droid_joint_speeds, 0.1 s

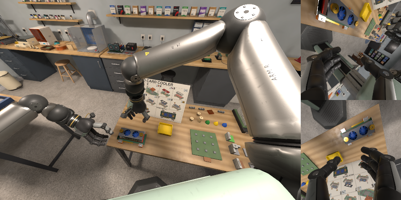R joints 118 11 -112 109 -66 19 139, 455 -4 232, 2 1 -100, 66 75 2, 52, tips 0 -36 145, 23 34 146, 0 34 146, -23 34 146. L joints 50 63 -51 112 -78 34 -134, 388 167 204, -30 -73 -61, 10 -66 74, 51, tips 0 35 145, 23 -34 146, 0 -34 146, -23 -34 146. Torso joints 771. Base. Head -10 46. Camera 134 -12 699, 68 -12 -72, -17 -98 0

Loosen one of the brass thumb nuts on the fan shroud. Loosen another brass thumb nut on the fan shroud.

[-0.17, 0.03, -0.04, 0.13, 0.08, -0.25, 0.31, 0.59, 0.000, 0.000, 0.000, 0.000, 0.000, 0.000, 0.000, 0.000, 0.000, 0.000, 0.000, 0.000, 0.72, -0.39, -0.68, -0.12, -0.17, -0.39, -0.23, 0.59, 0.000, 0.000, 0.000, 0.000, 0.000, 0.000, 0.000, 0.000, 0.000, 0.000, 0.000, 0.000, 0.002, 0.000, 0.000, 0.00, 0.00, 0.00]
